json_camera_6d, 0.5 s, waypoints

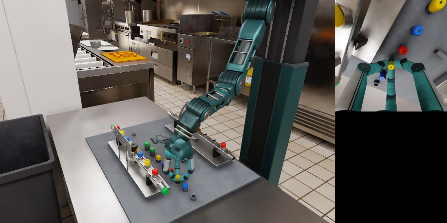R 35 222 805, -1 91 41, 84 -22 50, 13, tips 0 -15 152, 13 8 152, -12 7 153. Base. Camera 571, 0 -91 -41
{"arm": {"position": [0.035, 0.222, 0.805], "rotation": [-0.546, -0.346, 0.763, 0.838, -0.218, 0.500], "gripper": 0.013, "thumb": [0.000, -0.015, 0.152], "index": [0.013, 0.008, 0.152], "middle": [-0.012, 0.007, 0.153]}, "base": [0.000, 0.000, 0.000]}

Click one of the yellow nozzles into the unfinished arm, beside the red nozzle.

{"arm": {"position": [0.046, 0.189, 0.803], "rotation": [-0.527, -0.351, 0.774, 0.850, -0.211, 0.484], "gripper": 0.001, "thumb": [0.000, 0.003, 0.142], "index": [-0.011, -0.007, 0.136], "middle": [0.011, -0.006, 0.136]}, "base": [0.000, 0.000, 0.000]}
